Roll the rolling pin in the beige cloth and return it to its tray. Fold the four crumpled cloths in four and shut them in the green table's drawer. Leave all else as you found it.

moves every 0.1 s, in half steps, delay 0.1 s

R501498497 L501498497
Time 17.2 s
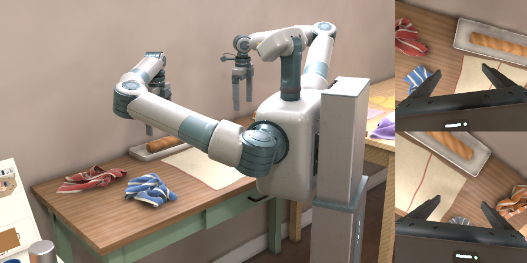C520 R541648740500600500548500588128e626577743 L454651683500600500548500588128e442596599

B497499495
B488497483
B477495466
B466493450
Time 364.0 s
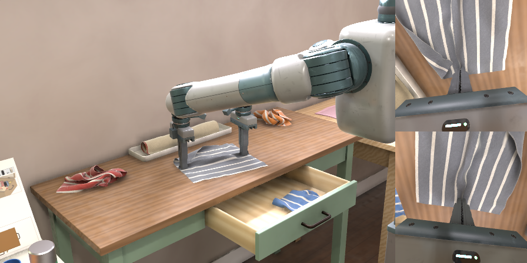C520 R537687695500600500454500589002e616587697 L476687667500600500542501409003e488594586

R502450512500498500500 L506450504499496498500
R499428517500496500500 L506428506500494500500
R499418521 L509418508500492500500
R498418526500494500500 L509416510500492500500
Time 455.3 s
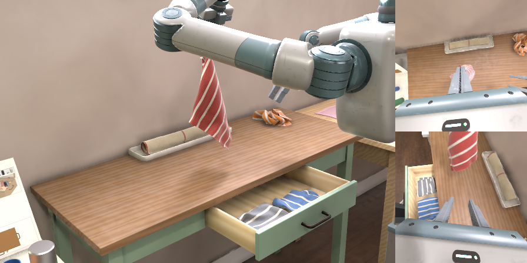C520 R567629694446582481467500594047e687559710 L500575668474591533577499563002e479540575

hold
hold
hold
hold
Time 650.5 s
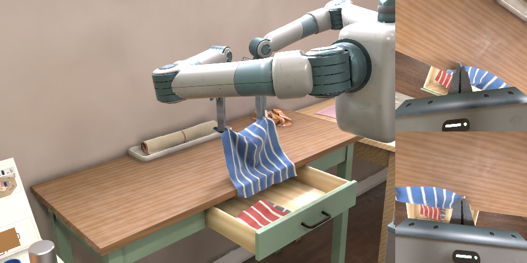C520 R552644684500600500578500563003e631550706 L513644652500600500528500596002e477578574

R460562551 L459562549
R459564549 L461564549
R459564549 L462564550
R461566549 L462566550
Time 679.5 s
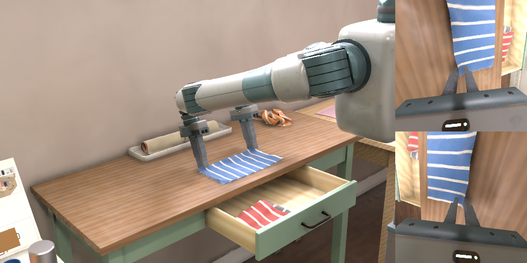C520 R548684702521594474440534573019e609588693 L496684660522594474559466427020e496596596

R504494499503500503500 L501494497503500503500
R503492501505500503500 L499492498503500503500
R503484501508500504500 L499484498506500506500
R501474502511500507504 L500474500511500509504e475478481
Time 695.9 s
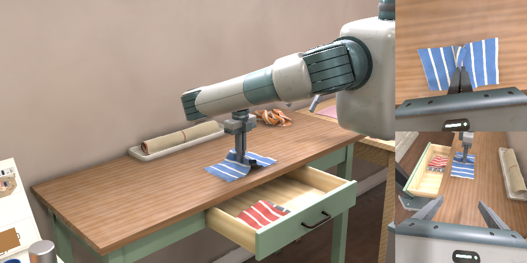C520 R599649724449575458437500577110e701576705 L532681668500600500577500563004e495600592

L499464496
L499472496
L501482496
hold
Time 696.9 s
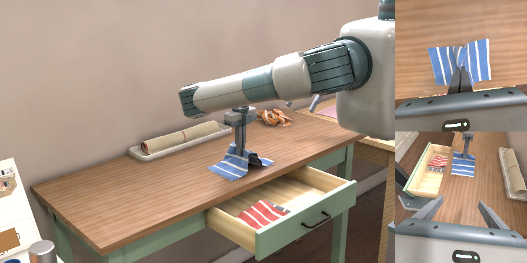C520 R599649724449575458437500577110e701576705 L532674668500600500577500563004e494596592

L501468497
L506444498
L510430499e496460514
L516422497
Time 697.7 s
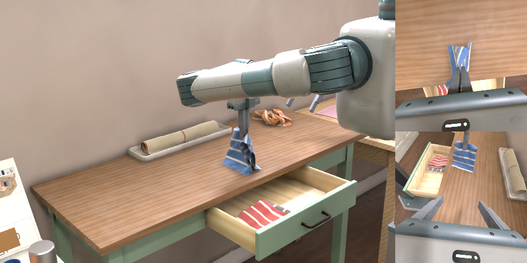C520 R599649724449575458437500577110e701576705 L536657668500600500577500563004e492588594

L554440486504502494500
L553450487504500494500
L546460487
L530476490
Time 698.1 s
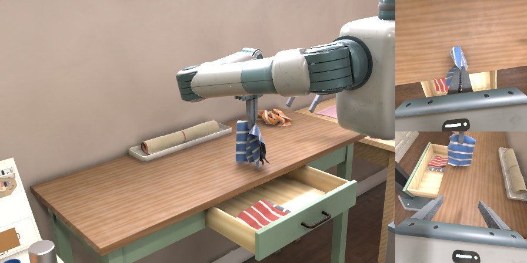C520 R599649724449575458437500577110e701576705 L544648667502600502578497563004e492584596

L516488492501500497500
hold
hold
hold
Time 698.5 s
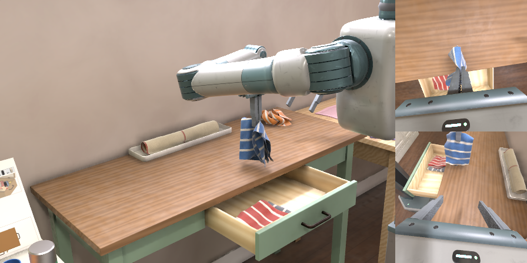C520 R599649724449575458437500577110e701576705 L547646666503600503578495563004e493584596

hold
hold
hold
L499498498
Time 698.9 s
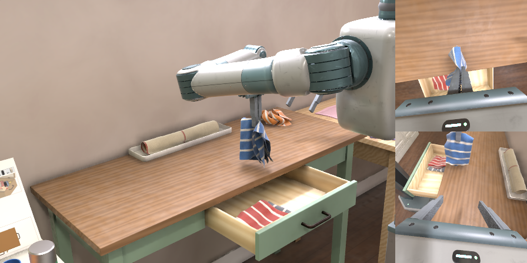C520 R599649724449575458437500577110e701576705 L547646666504600503578495563004e493584596

hold
hold
hold
hold
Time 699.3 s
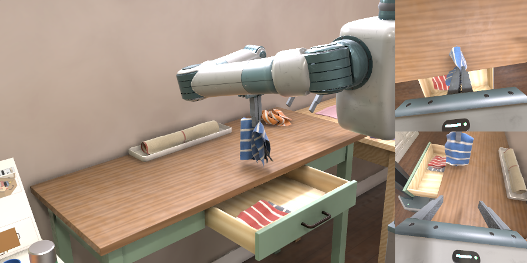C520 R599649724449575458437500577110e701576705 L547646666504600503578495563004e493584596

hold
hold
hold
hold
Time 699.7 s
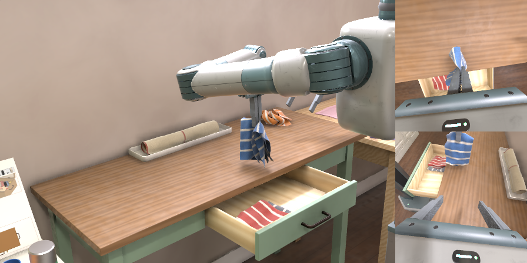C520 R599649724449575458437500577110e701576705 L547646666504600503578495563004e493584596

hold
hold
hold
hold
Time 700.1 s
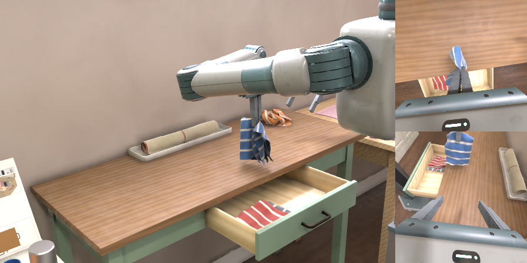C520 R599649724449575458437500577110e701576705 L547646666504600503578495563004e493584596

hold
hold
hold
hold
R506496511501506497500 L517498494
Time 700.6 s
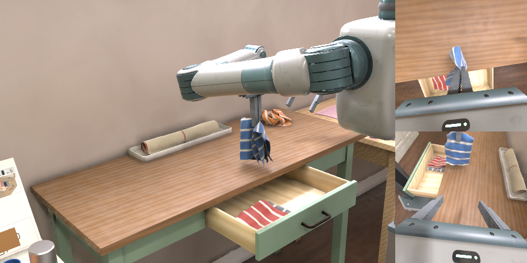C520 R599649724449575458437500577110e701576705 L547646666504600503578495563004e493584596

R510494530502514493503 L537498492501500497500
R518490555502524487500 L568498488503500497500
R524488572504532480503 L589498488505500496500e528508529
R525488582505536477500 L601498488504500494500
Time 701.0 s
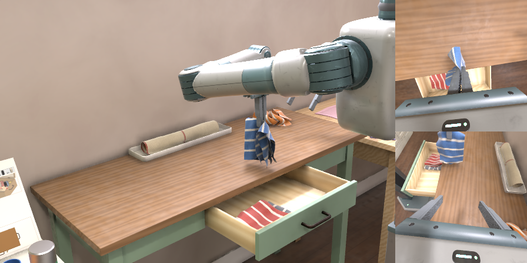C520 R600648730449577462443502582115e701575705 L553646665505600504578494563004e494585598

R524486587505538475500 L606498489504500494500
R522488585505538475500 L606498490504500494500
R519488582505538475504 L605498493504500494500
R517490579506538475500e465474514 L604498495504500494500
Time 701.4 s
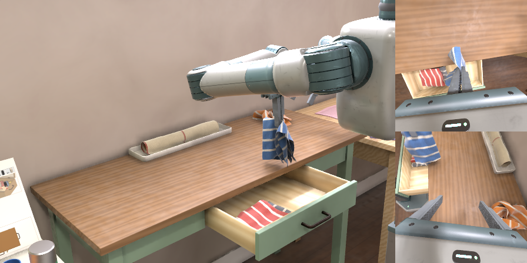C520 R604647744453584474462507592119e700572706 L570646664507600506577490563004e500586603

R516488575507538477500 L602498496504500492500
R511488572510538478500 L605498499504500492500
R509490571510540480503 L606500501506500492500
R502490571513540483500 L612500508506500494500
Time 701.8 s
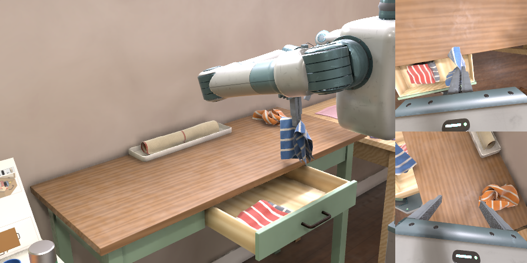C520 R606645757460591487483507598122e695568708 L587646664511599508577486562004e509589610

R498488572515540487500 L618504512506500494500
R494490571517540488500 L621508517506500492500e583512547
R494490571517542488500 L620512520506500492500e586514543
R492490566517542488500 L612514520508500491500
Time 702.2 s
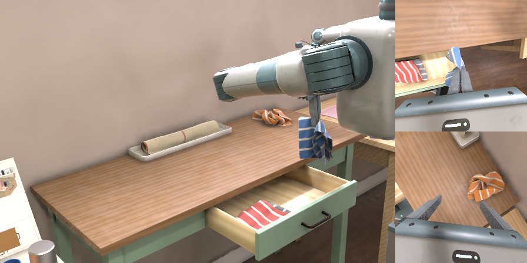C520 R606644769466594502506500600122e691566709 L605647667514598511576482562004e521592617

R492490559517540488503e455482511 L600516518508500491500
R495490548519540487500e459482511 L581520516508500491500
R495490535517538488500e461482509 L560524510506500492500
R498494520513530489500e470486506 L535540505
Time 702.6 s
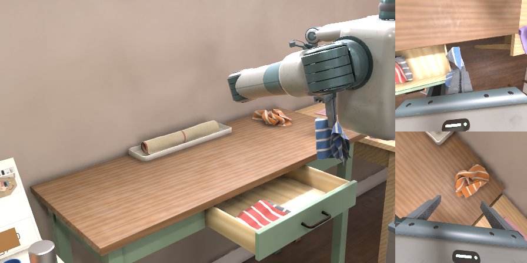C520 R605643779475595518528490595125e685563710 L621651671518597515575477561004e532595623

L514558498503500497500
L499578492
L490588489
L484578482503500497500
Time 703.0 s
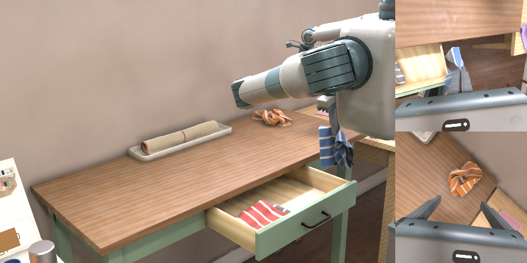C520 R605643781480595524537484591125e682560711 L624660671520597516575475561004e535600622

L479560480
L482534483
R501496496
hold
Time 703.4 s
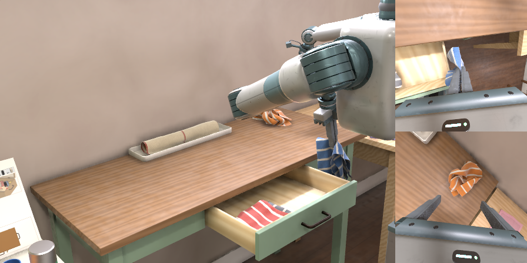C520 R605643781480595524537484591125e682560711 L621670668521596517575473561004e532608617

hold
hold
hold
hold
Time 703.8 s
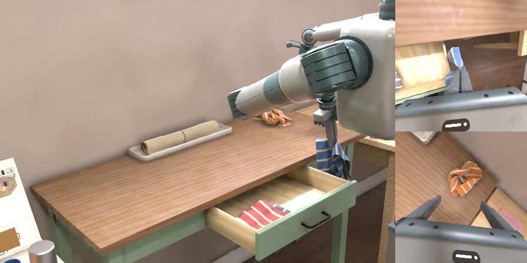C520 R605643781480595524537485591125e683560711 L621670668521596517575473561004e532608616

hold
hold
R499496498 L479502482502500499500
L459506465503500497500
L442512452e429512456
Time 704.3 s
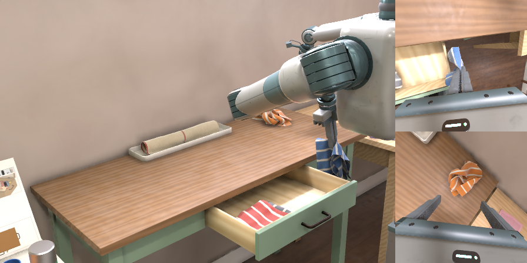C520 R605643781480595524537484591125e683560711 L620670668521596517575473561004e531608616

L436516447504500494500e424514449
L441522450506500492500
L450528455509500489500
L458538461512500486500
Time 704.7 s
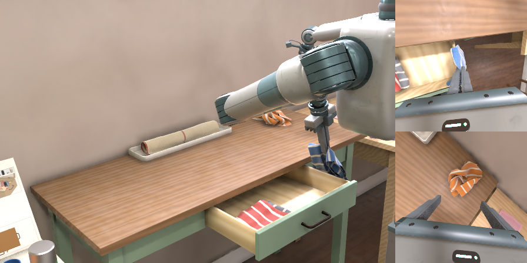C520 R605643781480595524537484591125e682560711 L611673661524595520574469560004e520611608

L462544466513500483500
L464552468515500480500
L465554469515500480500
L464554468517500480500
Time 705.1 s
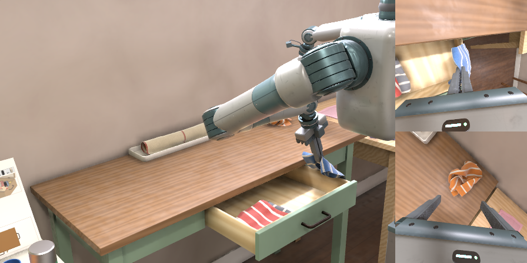C520 R605643781480595524537485591125e683560711 L605680655532591526571459558004e510618595

L464552468517500480500e453538402
L464550468517500480500
L464548468517500480500
L462548468515500482500
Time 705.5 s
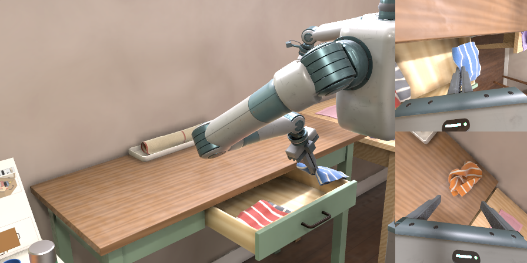C520 R605643781480595524537485591125e682560711 L599688651542584534565446553004e502625578

R499496496 L462546466515500482500
L460546467512500486500
L459546465510500486500
L457544464509500489500
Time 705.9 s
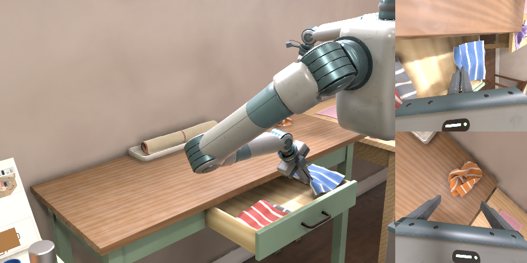C520 R605643781480595524537485591125e682561711 L593696646549577540560436548004e497629563

L456542462510500491500
L453538461508498493500e472488448
L451534459504498494500e473482456
L448532456
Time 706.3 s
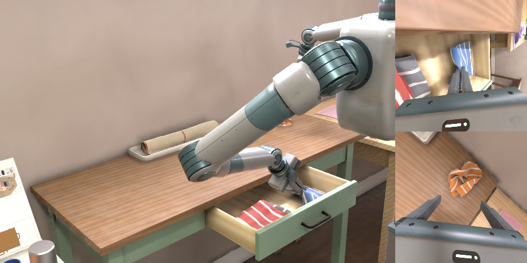C520 R605643781480595524537485591125e682561711 L586704640554572544556430545004e493630552

L448528456
L453524461
L462516468
L477508480
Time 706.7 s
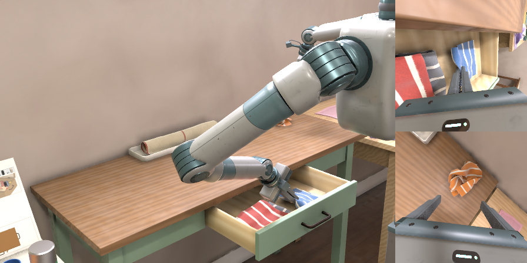C520 R605643781480595524537485591125e682560711 L578709633554571545555429545004e489626545

hold
hold
hold
L501498496500502500508
